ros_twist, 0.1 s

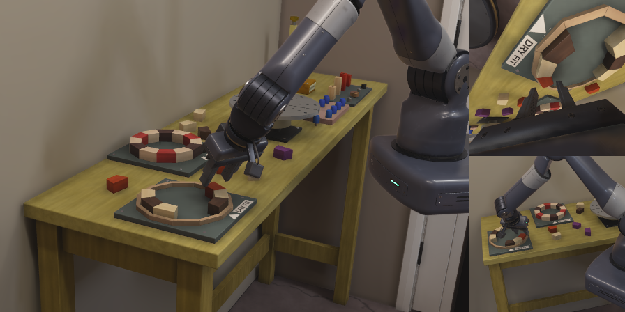R 555 91 55, 22 -51 -83, 91 41 -1, 40. Base. Camera 807 1270 552, -22 -91 -35, -97 22 5

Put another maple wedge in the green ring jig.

twist: {linear: {x: -0.021, y: -0.179, z: 0.058}, angular: {x: 0.00, y: 0.00, z: -0.27}}
gripper: {position: 0.040}
cmd_vel: {linear: {x: 0.000, y: 0.000}, angular: {z: 0.00}}
